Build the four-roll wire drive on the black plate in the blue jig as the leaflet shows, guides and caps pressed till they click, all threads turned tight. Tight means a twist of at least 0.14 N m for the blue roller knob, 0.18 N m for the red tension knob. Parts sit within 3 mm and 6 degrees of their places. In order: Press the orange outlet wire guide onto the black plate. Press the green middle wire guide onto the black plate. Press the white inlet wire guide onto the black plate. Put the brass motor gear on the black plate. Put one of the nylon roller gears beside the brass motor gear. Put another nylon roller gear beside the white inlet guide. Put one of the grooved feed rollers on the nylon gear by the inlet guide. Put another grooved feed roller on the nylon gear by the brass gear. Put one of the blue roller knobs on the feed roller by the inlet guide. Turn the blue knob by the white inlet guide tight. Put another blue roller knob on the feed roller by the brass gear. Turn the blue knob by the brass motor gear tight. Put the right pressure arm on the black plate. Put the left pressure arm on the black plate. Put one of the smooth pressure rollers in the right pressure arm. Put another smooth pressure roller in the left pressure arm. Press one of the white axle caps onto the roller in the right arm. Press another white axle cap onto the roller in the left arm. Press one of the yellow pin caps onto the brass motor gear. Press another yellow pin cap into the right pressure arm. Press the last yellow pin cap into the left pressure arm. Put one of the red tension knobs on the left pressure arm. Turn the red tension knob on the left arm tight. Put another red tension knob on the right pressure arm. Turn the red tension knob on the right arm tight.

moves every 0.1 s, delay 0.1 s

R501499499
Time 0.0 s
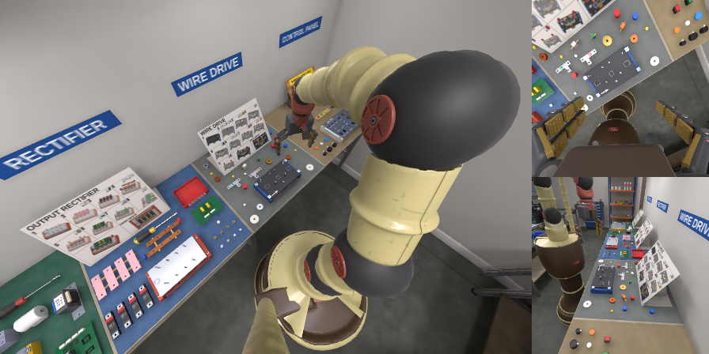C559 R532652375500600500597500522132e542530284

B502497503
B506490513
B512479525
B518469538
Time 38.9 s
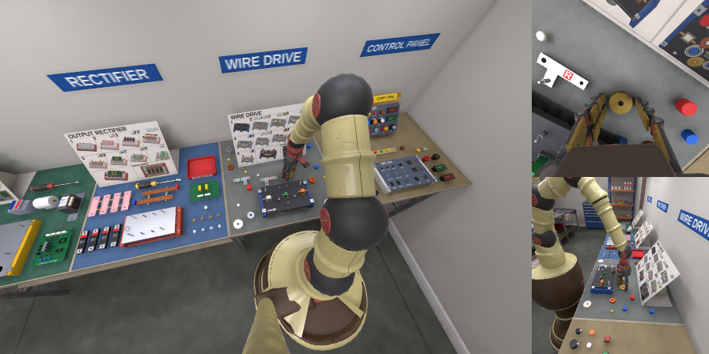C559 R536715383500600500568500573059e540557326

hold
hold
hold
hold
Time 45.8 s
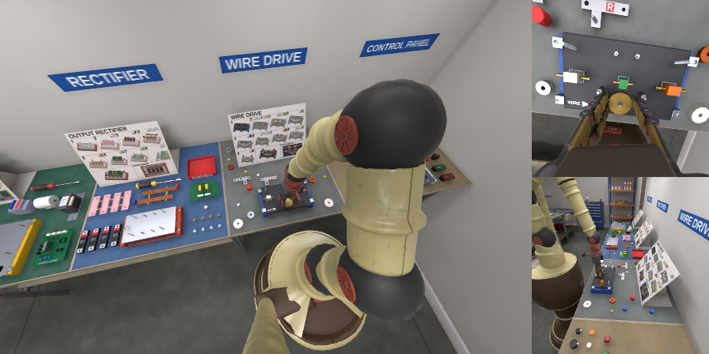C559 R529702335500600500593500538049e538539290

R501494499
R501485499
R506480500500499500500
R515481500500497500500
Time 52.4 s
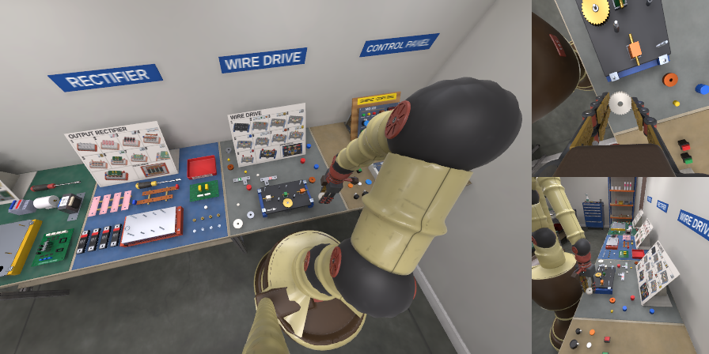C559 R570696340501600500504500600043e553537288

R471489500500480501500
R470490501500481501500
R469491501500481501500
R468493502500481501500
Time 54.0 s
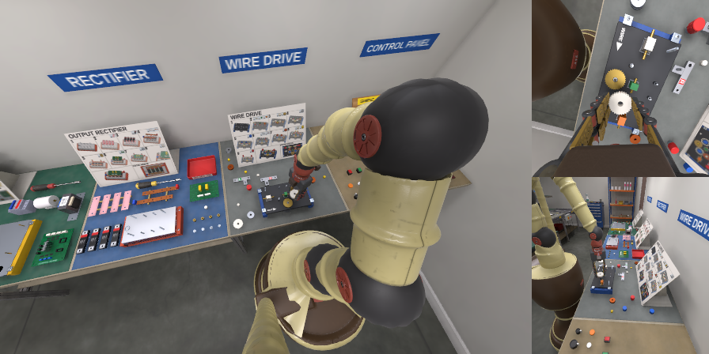C559 R537693342500600500447500585043e542535285

hold
hold
R502499499
hold
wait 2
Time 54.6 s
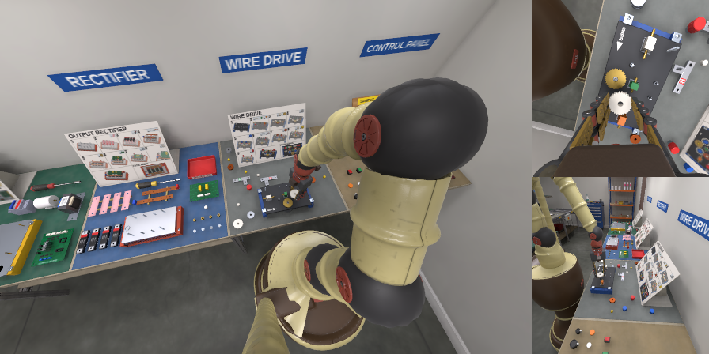C559 R537693342500600500447500585043e542535285

R501500500
R502502500
R502504499
R501504499
R501504499
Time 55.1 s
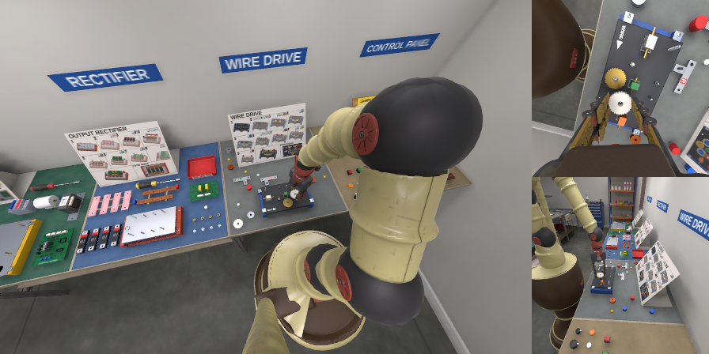C559 R537694342500600500447500585043e542536286

R501504499
R501503499
R502501499
R502500499
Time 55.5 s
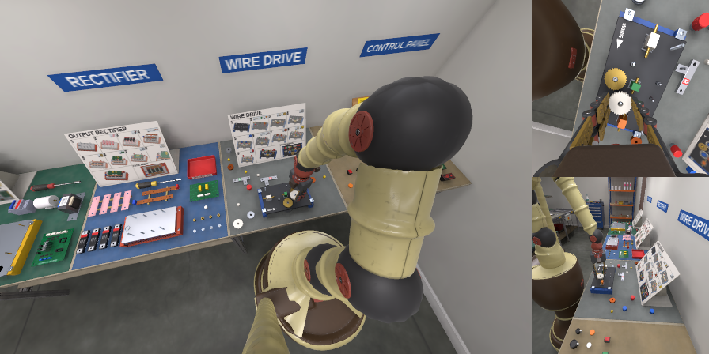C559 R537696342500600500447500585043e542537288

R501500499
hold
R499500498
hold
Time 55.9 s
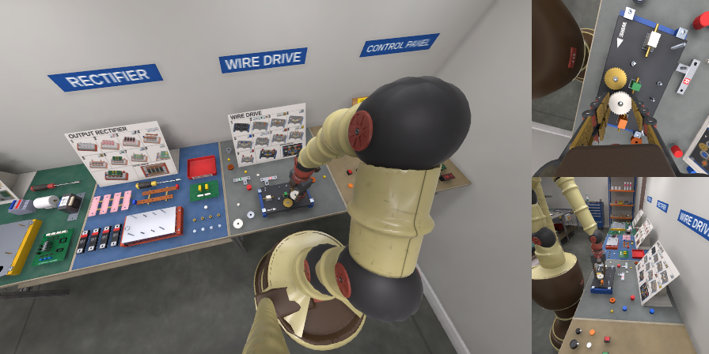C559 R537697342500600501447500585043e542537289

R499500499
hold
R501500500
R502500500
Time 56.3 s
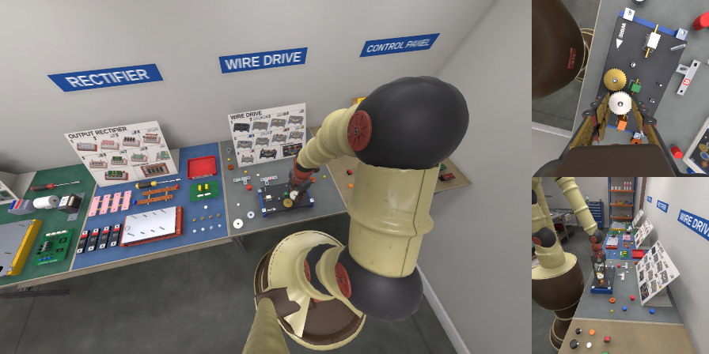C559 R537697342500600500447500585043e542537289

R502499500
hold
R501499499
R501500499
R501501499
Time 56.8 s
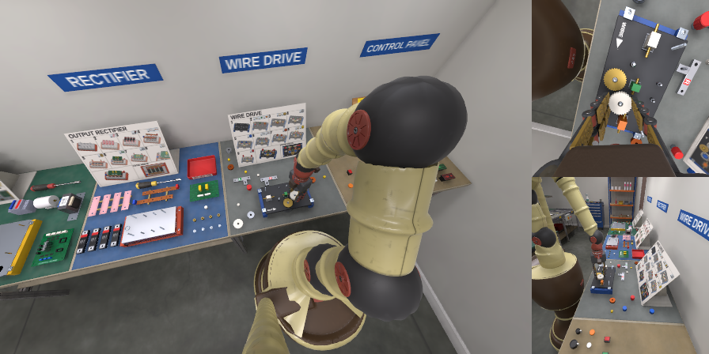C559 R537697342500600500447500585043e542537289

R501502499
R501503499
R501504499
R501504499
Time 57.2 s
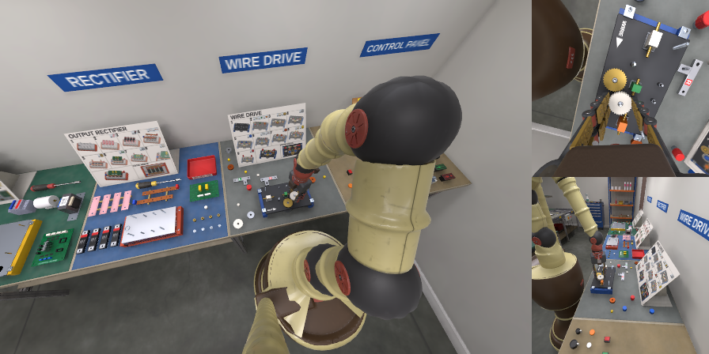C559 R537699342500600500447500585043e542538290

R501504499
R501504499
R501504499
R501504499
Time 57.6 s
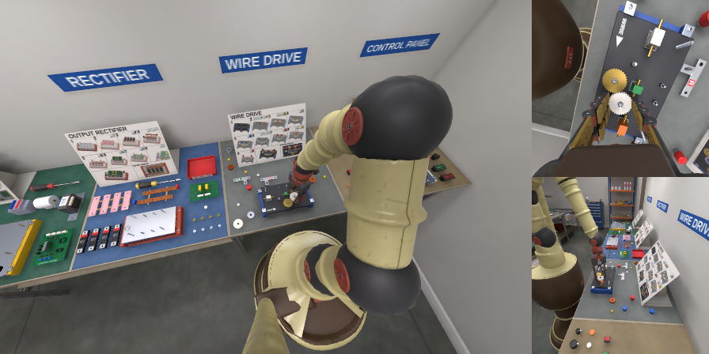C559 R537701342500600500447500585043e541539292

R501502499
R501500499
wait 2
R501500499500500500510
R501500499500500500507
hold
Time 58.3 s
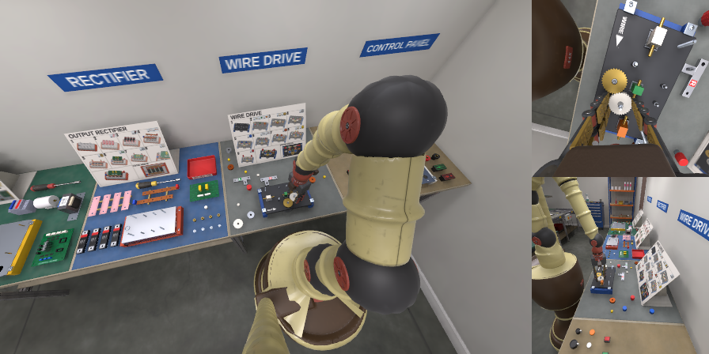C559 R537702342500600500447500585043e541540294

hold
hold
hold
R500493498
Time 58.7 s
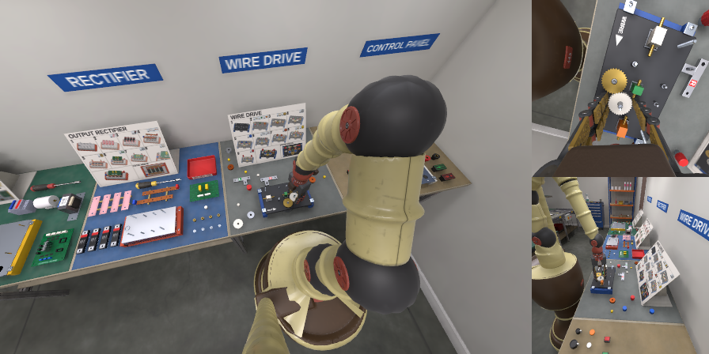C559 R537702342500600500447500585050e541540294

R498482497
R490474495500502500500
R478474489500506500500
R466480484500509500500
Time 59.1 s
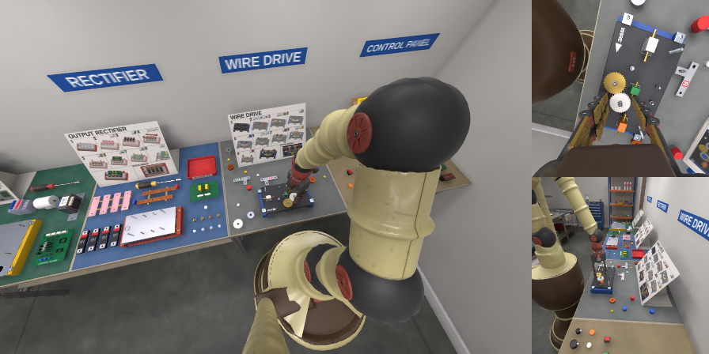C559 R534695341500600500449500586050e541537288

R457487480500512500500
R452494478499514501500
R451499478499515501500
R451503478499516502500
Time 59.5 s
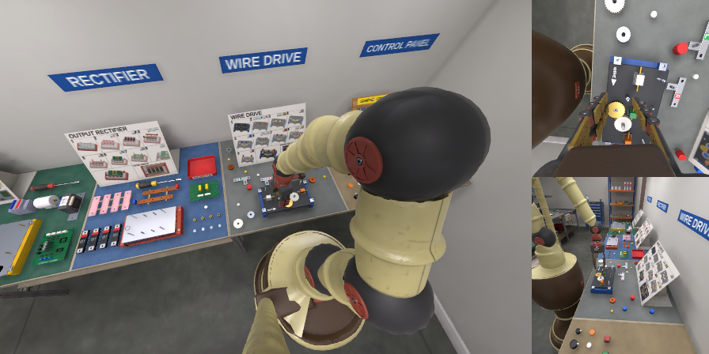C559 R516691333502600501465500594050e537534279

R451506477500517502500
R451508477500517502500
R452510477499517502500
R453513478499516502500
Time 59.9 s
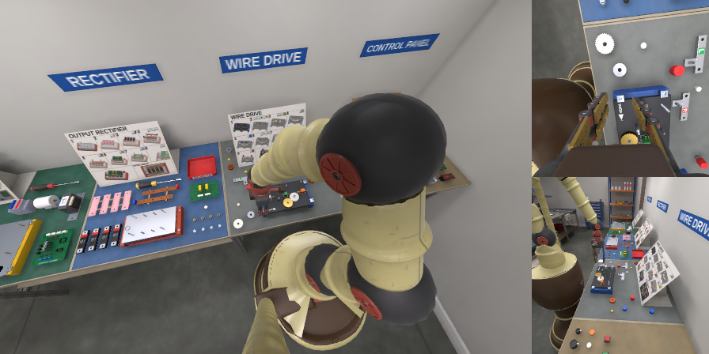C559 R495694324502600501489499599050e530535279

R454516479499515502500
R457517480499513502500
R463518482499510502500
R471518485499506502500
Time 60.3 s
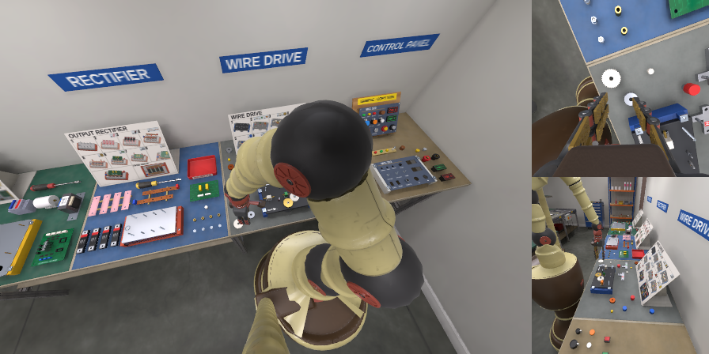C559 R477701316502600501509499600050e517539282

R479518489
R487515493500501501500
R493510496
R498506497
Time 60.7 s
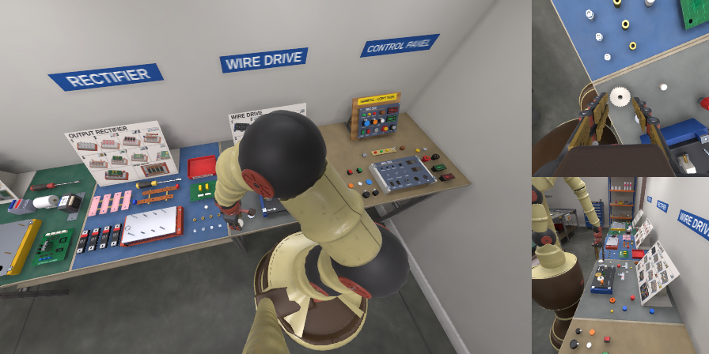C559 R469708312501600501513499599050e508544284

hold
hold
hold
R501498500500500501509
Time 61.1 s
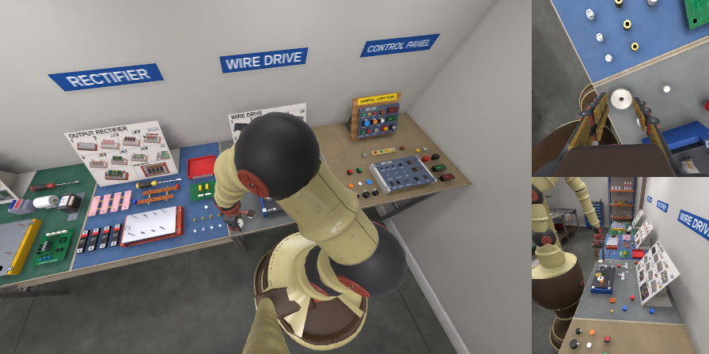C559 R468709312501600500513499599050e506546285

hold
hold
hold
hold
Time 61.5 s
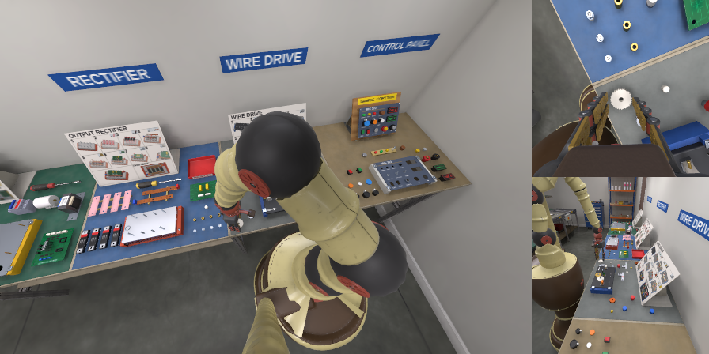C559 R468709312500600500513500599052e506545285

hold
R502503499
R502510500
R502513500
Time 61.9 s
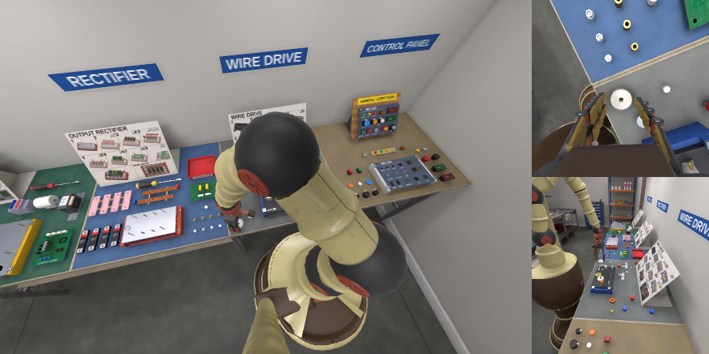C559 R469711312500600500513500599059e506546286

R500510500
R500505500
R502501499
hold
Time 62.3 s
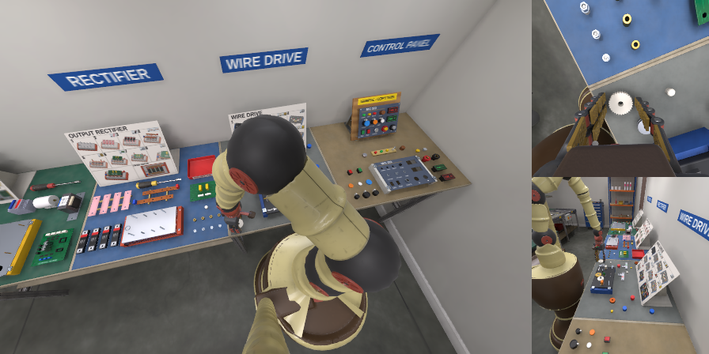C559 R469715312500600500513500599059e503549288

hold
hold
R501498499500500500475
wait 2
R501499500
hold
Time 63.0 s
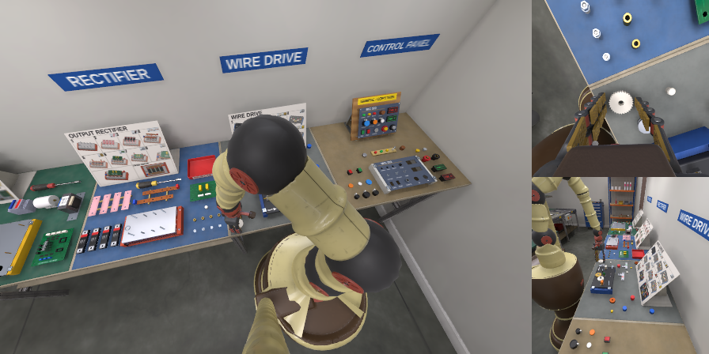C559 R469715312500600500513500599059e503549288

hold
hold
hold
hold
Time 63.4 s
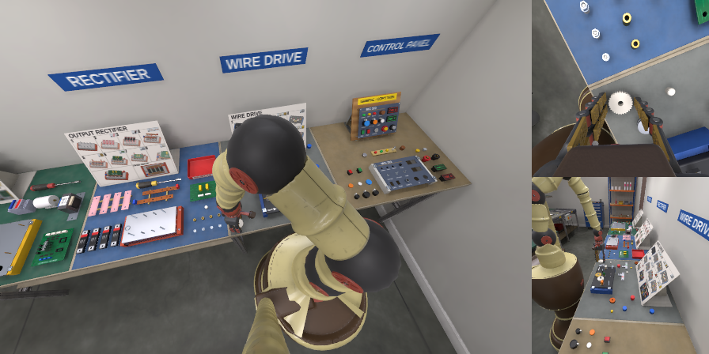C559 R469715312500600500513500599053e503549288

hold
hold
hold
hold
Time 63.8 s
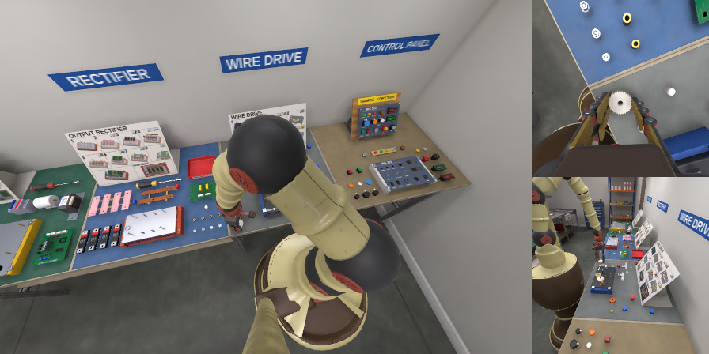C559 R469715312500600500513500599043e503549288

hold
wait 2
R501487499
R503476500
R511469504
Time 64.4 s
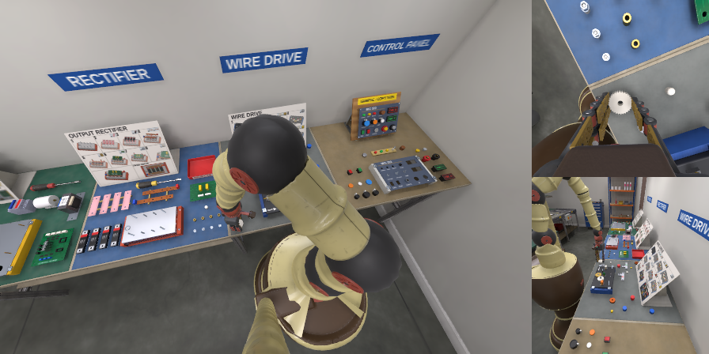C559 R469713312500600500513500599043e504548287

R520470509
R531472515
R539475520
R544479523
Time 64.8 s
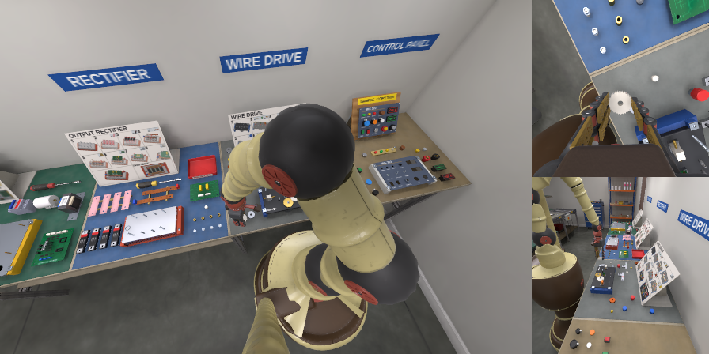C559 R476701316499600500513500599043e516540283

R546482523500500499500
R546484523
R546486523
R546489522
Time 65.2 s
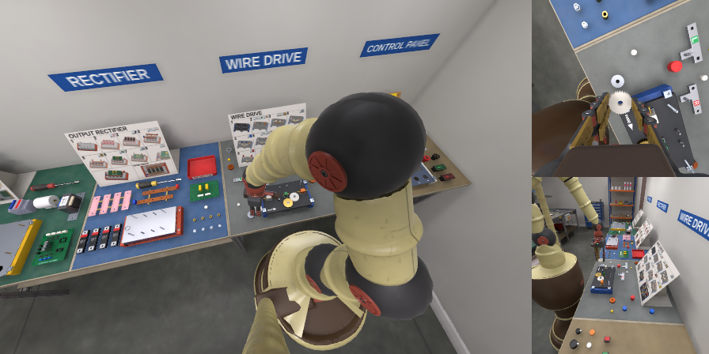C559 R494694326498600499513501599043e528536280

R543491522
R538493520
R532496516
R524501511
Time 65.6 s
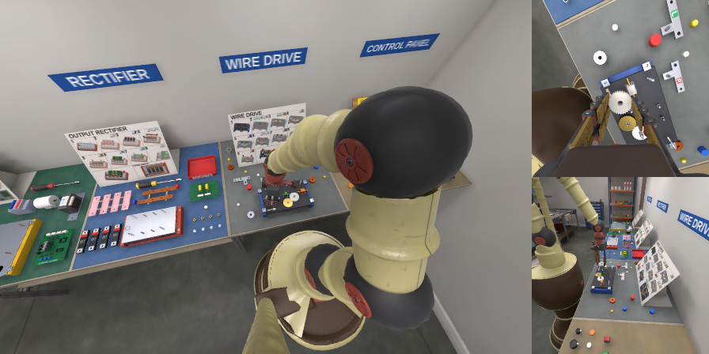C559 R511690334499600499513501599043e535534280

R516504508
R508505504
R503504501
R502503499
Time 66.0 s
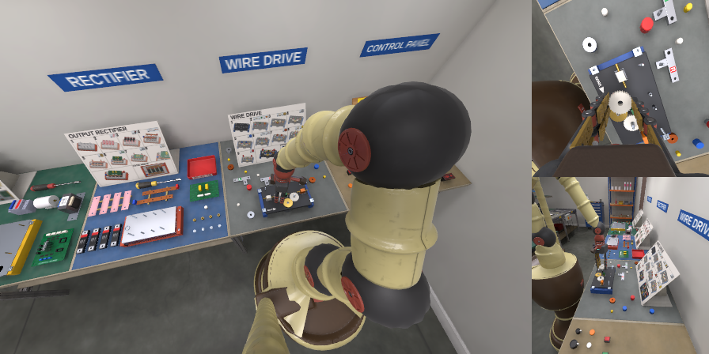C559 R518692338500600499513501599043e536535283

hold
R501500499
hold
hold
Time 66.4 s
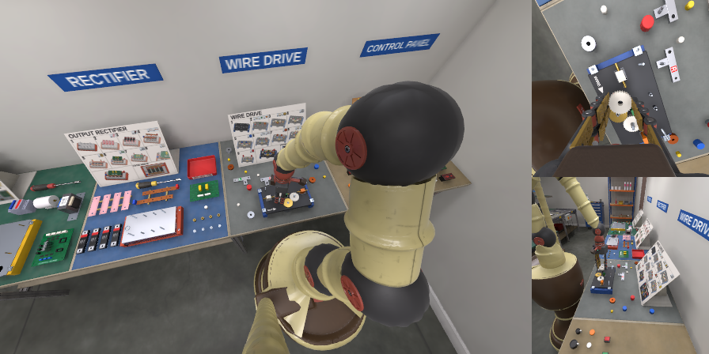C559 R518693338500600500513500599043e536536284

hold
R502500500
R502502500
R502504500
R501504500
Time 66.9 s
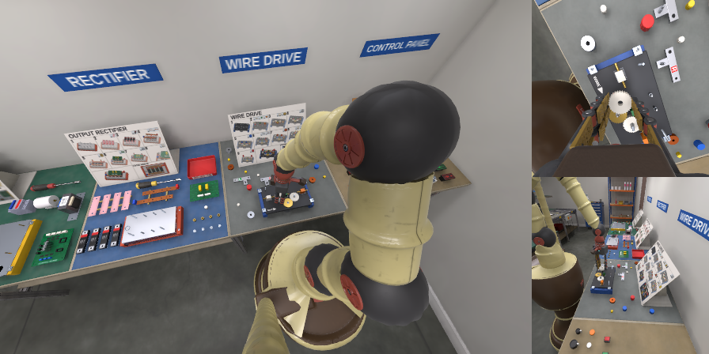C559 R518694338500600500513500599043e536536285

R501504499
R501503499
R501503499
R502501500
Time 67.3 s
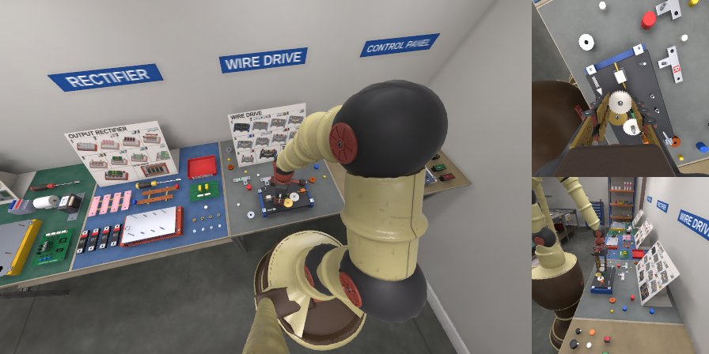C559 R518696338500600500513500599043e535537287

R502500499
R501499499
R500499499
R500499499
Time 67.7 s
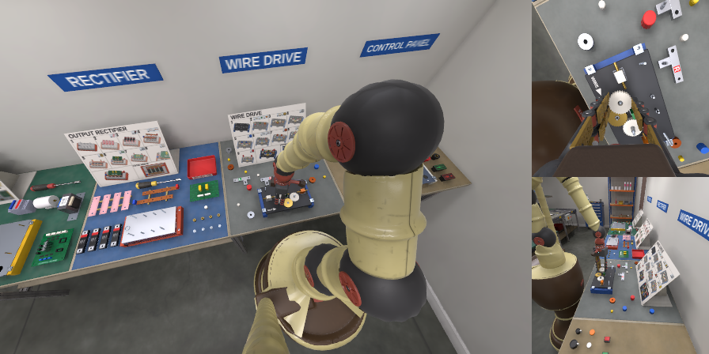C559 R518697338500600500513500599043e535537287

R500499500
hold
R501499500
hold
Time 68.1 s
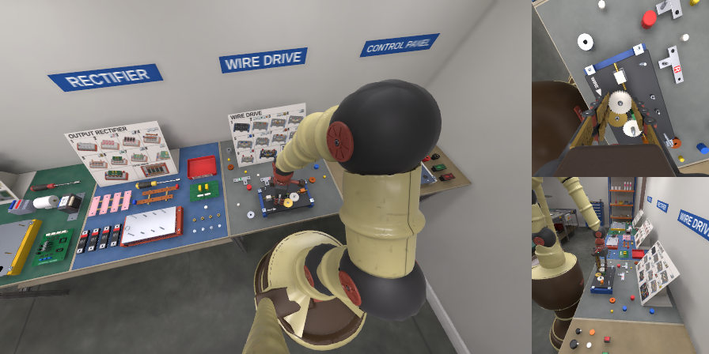C559 R518697338500600500513500599043e535537288

R502499500
R502500499
hold
R501500499
R501500499
